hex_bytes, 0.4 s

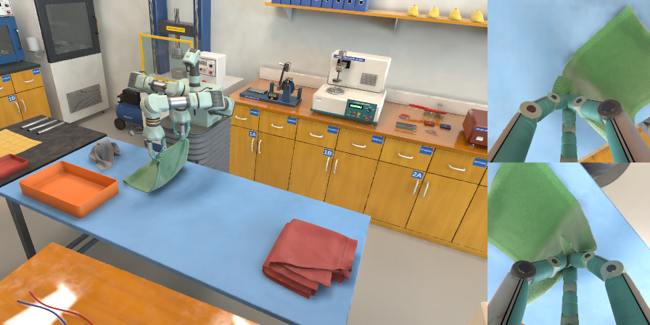R -269 731 1498, -1 100 -1, 98 1 -20, 4, tips 0 -10 147, 10 5 146, -6 6 147. L -358 733 1304, -3 100 -5, -76 1 66, 0, tips 0 5 145, 4 -4 146, -12 -7 146. Base. Camera 940, 3 50 87, 100 -5 0

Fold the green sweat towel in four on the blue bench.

7CE8A88C080F81F7FFB1B8008008008008008008008008007D276B8BA7E579580DB0F800800800800800800800800800800800800
